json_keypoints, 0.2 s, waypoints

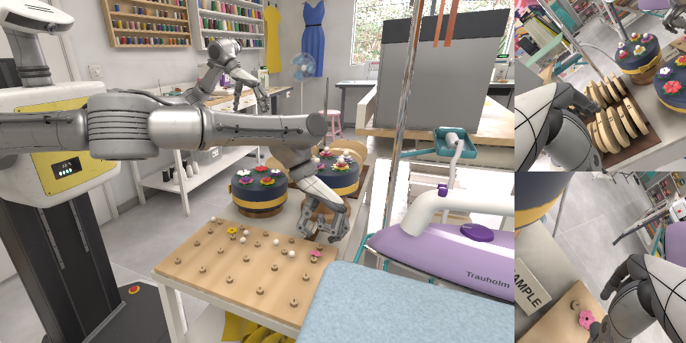R 749 73 56, -12 -29 -95, 99 6 -14, 21, tips 15 25 122, 17 77 123, 7 47 80, -10 43 71. L 403 502 270, 0 0 -100, -100 0 0, 104, tips 9 10 133, 25 -112 135, 6 -113 135, -11 -113 131. Base. Camera 831 -468 452, -36 85 -38, 93 37 -5
{"right": {"points": [762.9, 108.5, 170.1, 728.5, 71.9, 59.3, 768.7, 74.5, 53.4], "thumb": [15.5, 24.8, 122.1], "index": [17.1, 76.7, 123.5], "middle": [7.1, 46.9, 79.9], "ring": [-10.5, 43.4, 71.2]}, "left": {"points": [402.9, 501.9, 389.7, 340.7, 501.8, 269.9, 464.4, 501.8, 269.6], "thumb": [8.8, 9.9, 133.1], "index": [24.9, -112.5, 134.8], "middle": [6.5, -112.6, 135.3], "ring": [-11.4, -113.2, 131.3]}, "base": [0.0, 0.0, 0.000]}

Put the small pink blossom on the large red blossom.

{"right": {"points": [762.7, 109.4, 162.3, 729.1, 72.5, 51.3, 769.4, 75.1, 45.7], "thumb": [15.5, 25.5, 122.1], "middle": [7.1, 46.8, 79.5], "ring": [-10.5, 43.3, 71.0]}, "left": {"points": [402.6, 501.6, 389.1, 340.6, 501.6, 269.2, 464.3, 501.5, 269.1]}, "base": [-0.1, 0.0, 0.000]}
